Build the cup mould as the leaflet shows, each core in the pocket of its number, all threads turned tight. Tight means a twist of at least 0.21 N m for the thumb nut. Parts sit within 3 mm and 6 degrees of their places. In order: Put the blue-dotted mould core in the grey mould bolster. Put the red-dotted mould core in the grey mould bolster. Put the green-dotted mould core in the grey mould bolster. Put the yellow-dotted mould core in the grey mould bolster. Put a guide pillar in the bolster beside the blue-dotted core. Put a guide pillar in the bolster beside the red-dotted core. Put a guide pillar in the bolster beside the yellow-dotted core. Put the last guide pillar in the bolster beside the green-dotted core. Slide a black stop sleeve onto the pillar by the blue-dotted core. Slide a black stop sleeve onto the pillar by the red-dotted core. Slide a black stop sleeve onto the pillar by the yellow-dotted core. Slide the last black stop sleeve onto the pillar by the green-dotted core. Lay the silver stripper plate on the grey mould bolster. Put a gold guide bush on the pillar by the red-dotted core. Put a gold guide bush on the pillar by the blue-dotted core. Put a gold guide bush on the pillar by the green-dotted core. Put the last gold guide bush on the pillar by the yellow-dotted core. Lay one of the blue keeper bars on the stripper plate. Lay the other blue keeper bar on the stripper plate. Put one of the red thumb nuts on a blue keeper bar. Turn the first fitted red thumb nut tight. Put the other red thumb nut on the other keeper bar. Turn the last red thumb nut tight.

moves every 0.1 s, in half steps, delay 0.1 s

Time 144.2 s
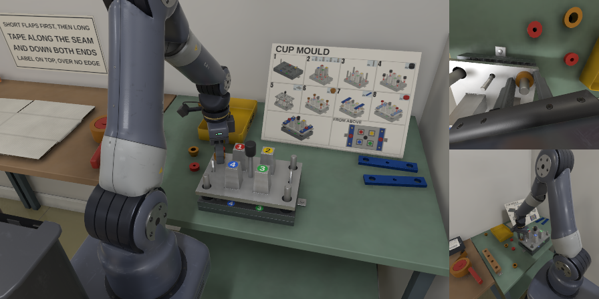C537 R485653448500600500487500599040e465530397

R501498499
R501482499
R499460501500500500506
R492438509
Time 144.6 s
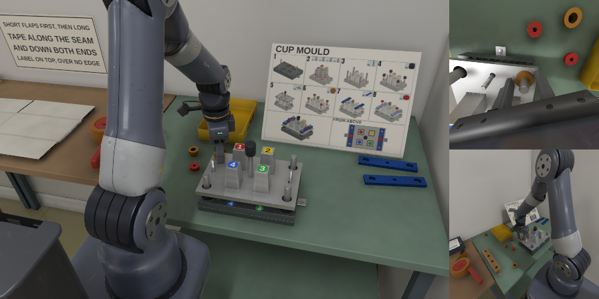C537 R485650448500600500487500599040e464528395

R482430522
R462458547
R443498570
R437520580
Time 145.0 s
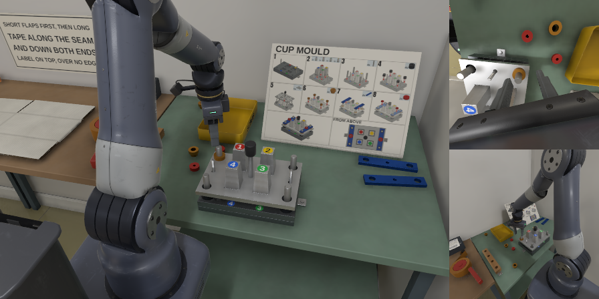C537 R479639456500600500487500599046e460528395

R438526579500502500500
R445542569
R455560554
R474566531
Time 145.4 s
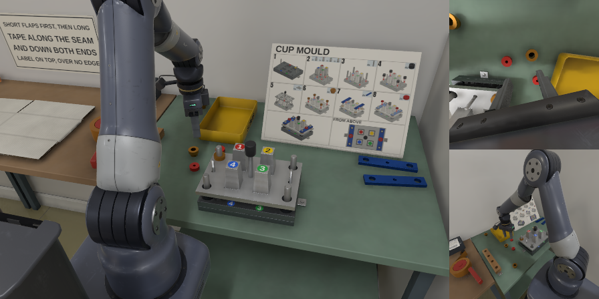C537 R466647472500600500488500599046e457535410

R492562512501500501500
R500544500
R501524496
R501508496
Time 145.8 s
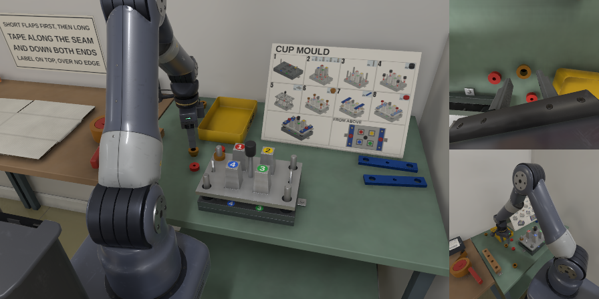C537 R464659475500600500488500599046e457540416

R501502499
hold
hold
R500510497
R500522497
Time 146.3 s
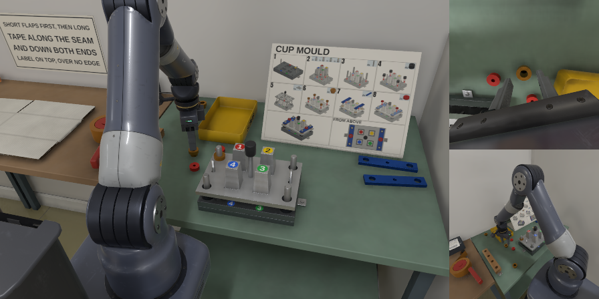C537 R464659474500600500488500599046e457540417

R500528497
R501526499
R500520497
R500512497
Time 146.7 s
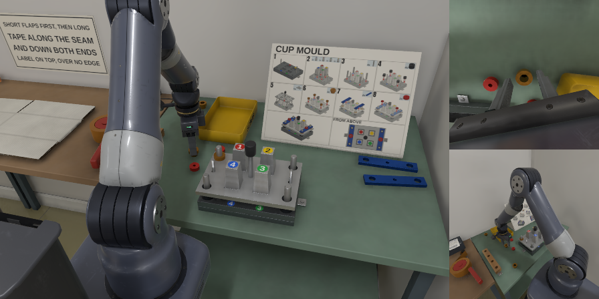C537 R464665474500600500488500599046e458543420

R500504500
hold
hold
R500498497500500500460
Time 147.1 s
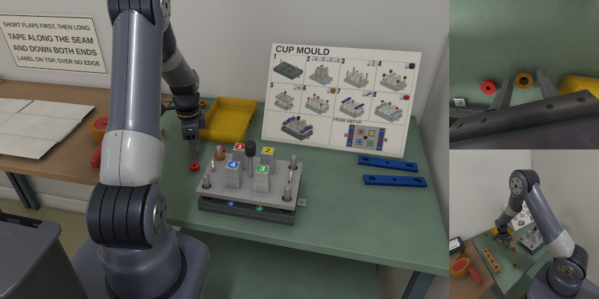C537 R464667474500600500488500599046e458543421

R500498497500500500460
R501500499500500500460
R501500499500500500467
hold
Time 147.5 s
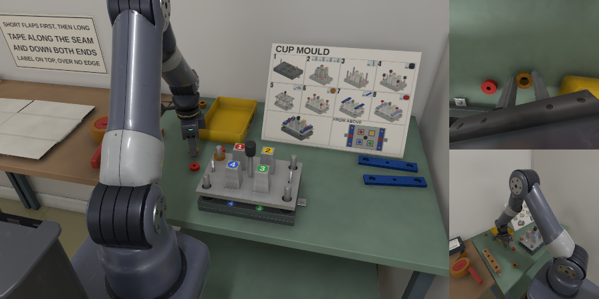C537 R464666474500600500488500599029e458543421

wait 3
R501480496
R502458491500498500500
R506438476500494500500
R511432456500490500500
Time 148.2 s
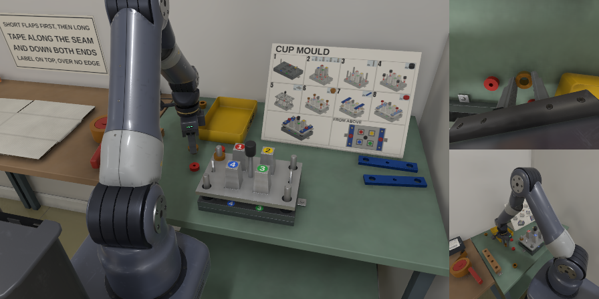C537 R464661473500600500486500599028e458539415

R517440431500486500500
R521450413500482500500
R523454404500480500500
R524456400499478501500
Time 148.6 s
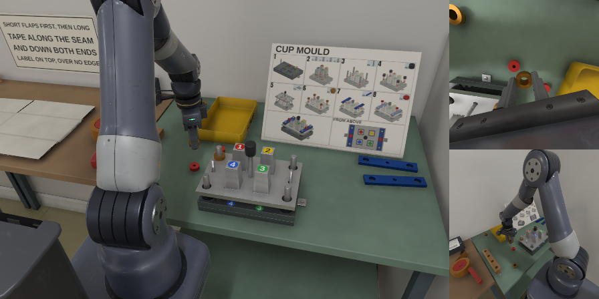C537 R468648458500600501475499597028e458528397

R524458400497478500500
R524458400499478499500
R524458400500478500500
R524460403499480501500
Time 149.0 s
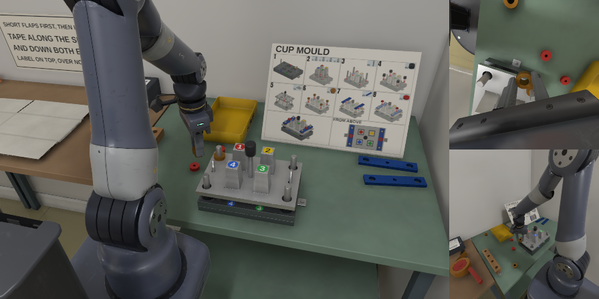C537 R473639436500600500459499591028e455522375

R521472418497482500500
R516488438499486499500
R508502464499492499500
R504510487
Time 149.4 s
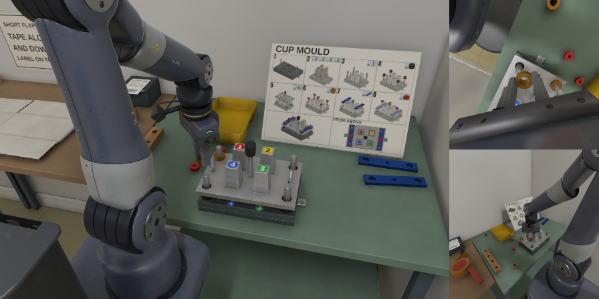C537 R477635420500600500449500586028e451521363

R501508499
hold
hold
hold
R503510500
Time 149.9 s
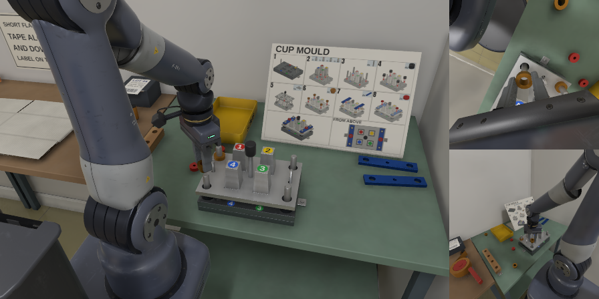C537 R477636420500600500448500586028e451521363

R503518500
R501520499
R500518500
R500514500
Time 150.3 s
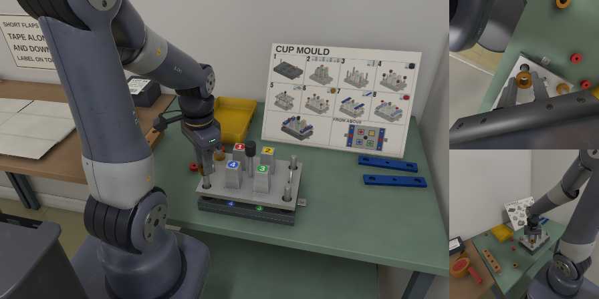C537 R478640420500600500448500586028e453521367

R500508500
R501504499
hold
hold
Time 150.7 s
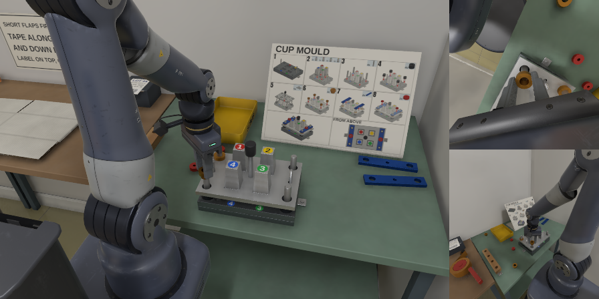C537 R478642420500600500448500586028e453521368

hold
R500516500499498501500
R499534501
R499536501
R500528500501502499500
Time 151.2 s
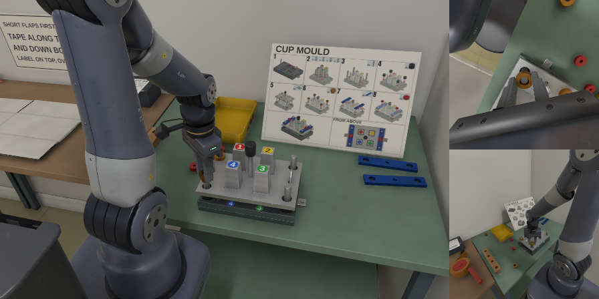C537 R478646420499600499448501585028e456522374

R501516499501516499500
R500510500500530500500
R500504500501536501500
R500502500500536500500
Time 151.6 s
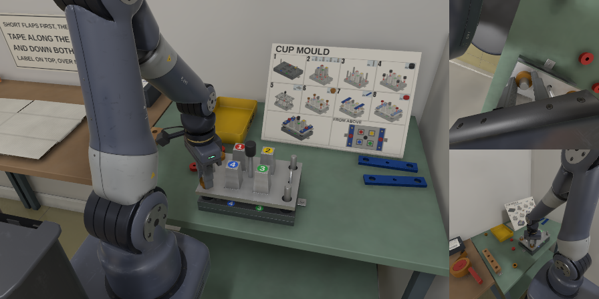C537 R478650420500600499461501592028e457522376

R501502499500536500500
R500502500500534500500
R500504500500522500500
R500506500
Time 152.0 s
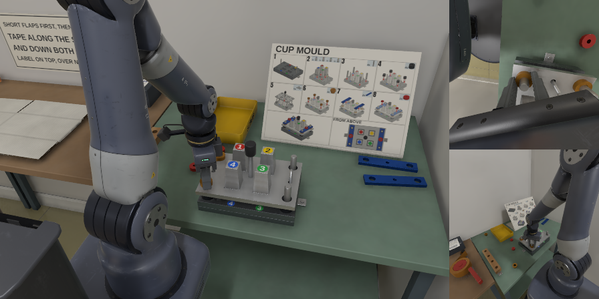C537 R478651420499600499486500599028e458523377

hold
hold
hold
R501498499500542500500
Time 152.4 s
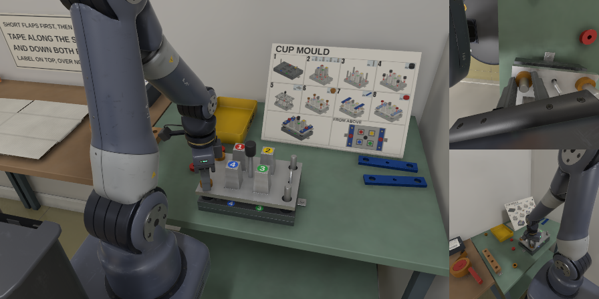C537 R478651420500600499486500599028e458523378

R501500499500582500500
R500500500501596499500
R500500500501590499500
R500502500500556500500
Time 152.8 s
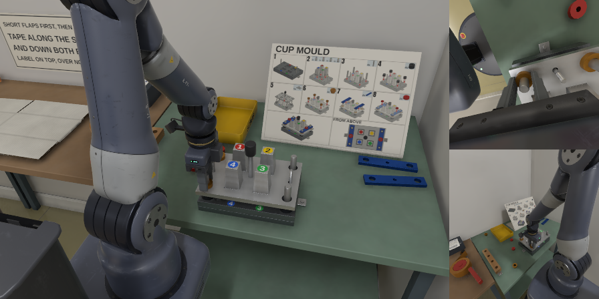C537 R478651420500600500542500591028e458523378

R500504500500522500500
hold
hold
R501514499
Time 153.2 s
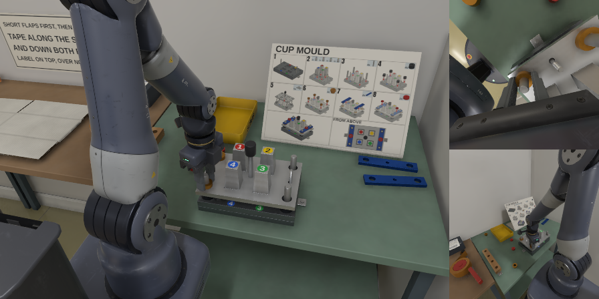C537 R478652420500600500556500583028e458523378

R501522499
R500526500
R500526500
hold
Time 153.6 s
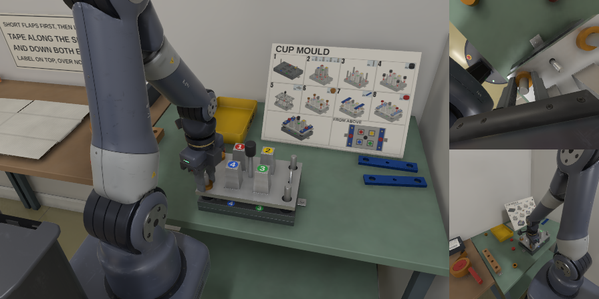C537 R478653420500600500557500582029e459523379

hold
R500512500
R500504497
R500502497
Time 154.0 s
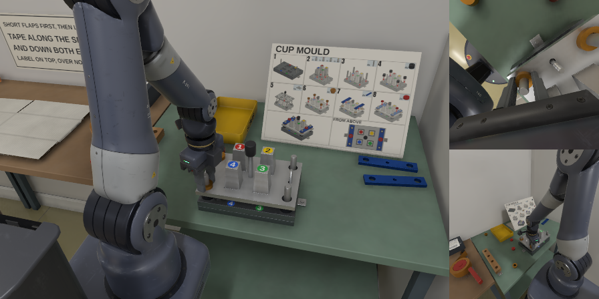C537 R478653420500600500557500582028e459523379

R500502497499500501512
hold
R501502501
hold
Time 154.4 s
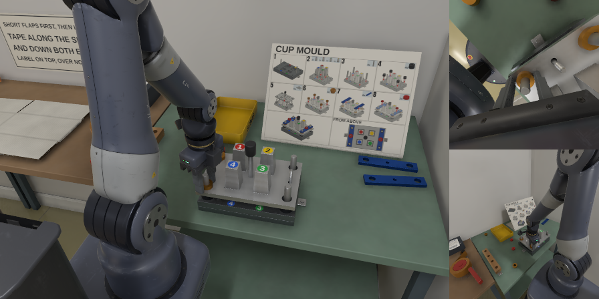C537 R477653420499600500557501582040e459523379

R501498501
R501482501
R499460501500498500506
R486440503500500500500
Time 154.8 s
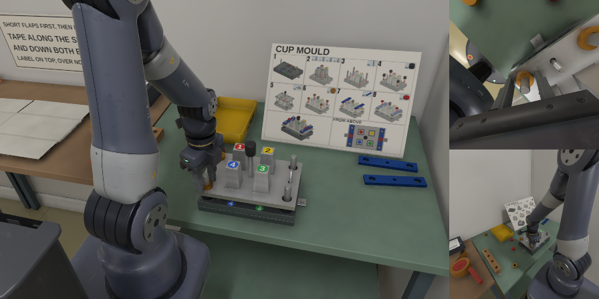C537 R478650420499600500557501582040e457522375

R468438508
R440476518500502500500
R417520525500504500500
R408540529500504500500
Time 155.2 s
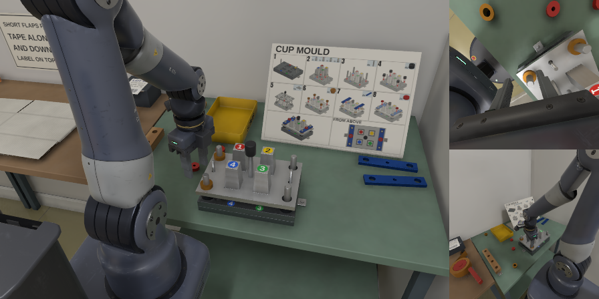C537 R468642423500600500558500582046e452521370

R405542529500504500500
R403544528501504501500
R408544526501504501500
R424542523
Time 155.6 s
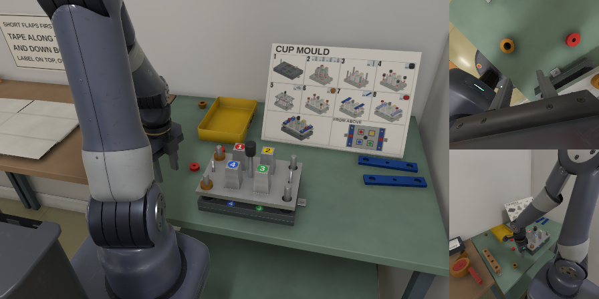C537 R447651429500600500560500580046e449524383

R445540515501502501500
R472532507
R492520503
R500508500
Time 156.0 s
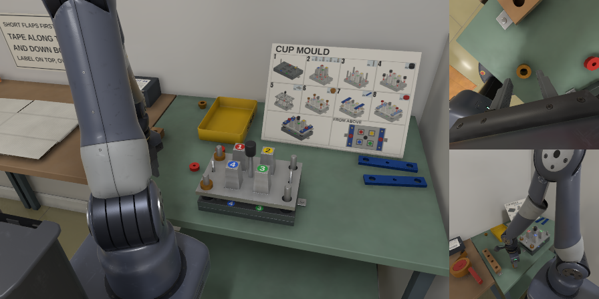C537 R437659432500600500561500579046e445526392

hold
R501500499
hold
hold
hold
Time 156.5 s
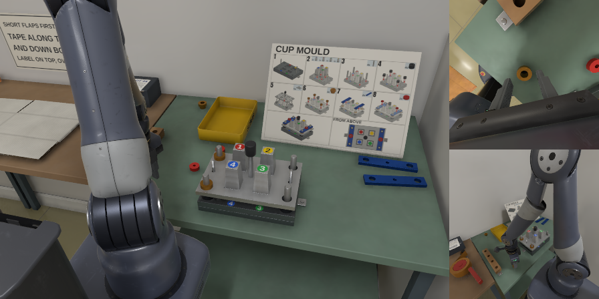C537 R437659432500600500561500579046e445526392

R501512499
R501524499
R501528499
R501526499
R501520499
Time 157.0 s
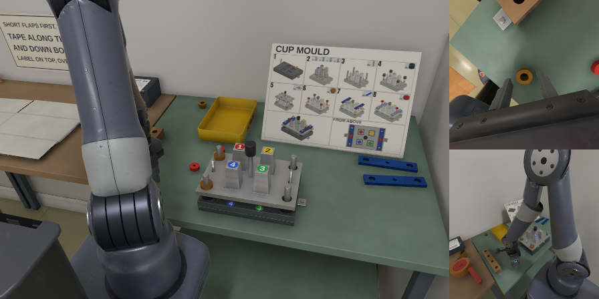C537 R437664432500600500561500579046e444529398

R501512499
R501506499
hold
hold
